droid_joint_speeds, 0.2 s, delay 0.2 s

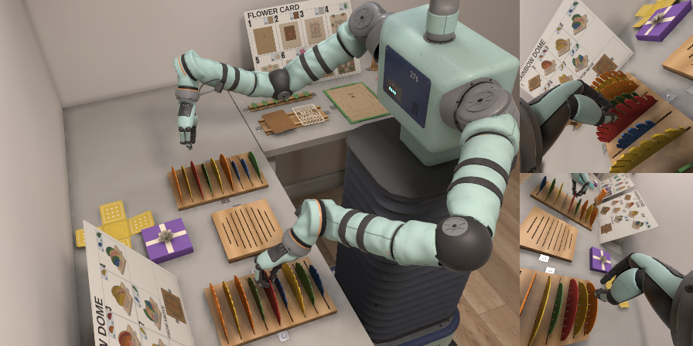R joints 49 24 3 77 90 -116 -3, 584 -220 173, 0 0 -100, 53 85 0, 5, tips 12 26 104, 13 52 105, 5 37 62. L joints 66 63 -82 110 49 -68 103, 521 215 84, 7 0 -100, -100 -1 -7, 0, tips 13 -33 105, 18 -44 106, 3 -44 106. Torso joints 282. Base. Camera 721 828 972, -22 -72 -66, -94 33 -4

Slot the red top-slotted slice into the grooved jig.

[0.00, 0.00, 0.00, 0.01, 0.00, 0.00, 0.00, 0.93, 0.000, 0.000, 0.000, 0.000, 0.000, 0.000, 0.000, 0.000, 0.000, 0.17, 0.15, 0.08, 0.18, 0.30, -0.14, -0.07, 1.00, 0.000, -0.007, -0.002, -0.001, 0.007, 0.001, 0.000, 0.000, 0.000, 0.000, 0.000, 0.000, 0.00]
